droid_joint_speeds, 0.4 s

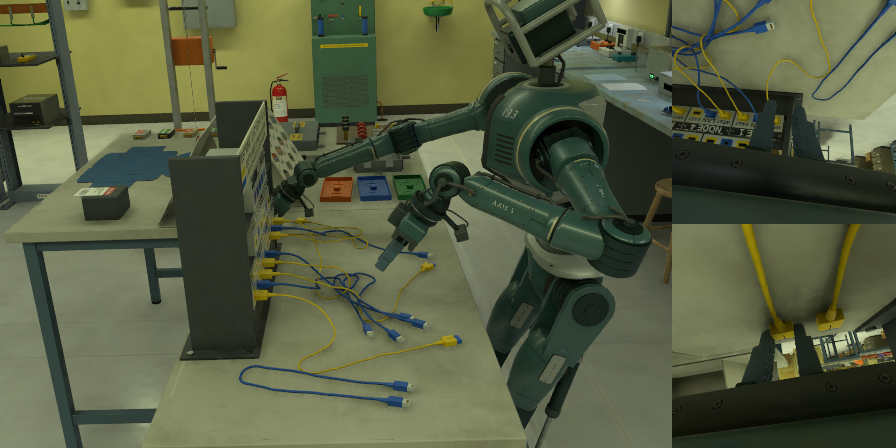R joints 68 27 -80 39 66 -30 16, 747 -304 878, 71 4 -71, -6 100 0, 23. L joints -16 75 27 127 74 -72 16, 422 367 1058, 56 -15 -81, 26 97 0, 19. Torso joints 442. Base. Camera 495 1583 1615, 1 -93 -37, -100 0 -3

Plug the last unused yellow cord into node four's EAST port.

[0.10, 0.13, 0.01, 0.26, -0.11, -0.17, 0.16, 1.00, 0.00, 0.00, 0.00, 0.00, 0.00, 0.00, 0.00, 0.82, 0.000, 0.000, 0.000, 0.000]
